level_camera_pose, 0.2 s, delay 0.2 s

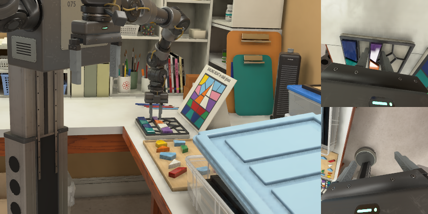R -134 205 1038, 0 100 0, -59 0 -81, 110. L 5 631 2218, 0 100 -1, 99 0 12, 33. Base. Camera 673, 1 25 97, 100 -5 0
R466551510500600500441500419110 L501658804500600499599500512033 B500500500

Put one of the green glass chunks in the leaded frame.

L501654804
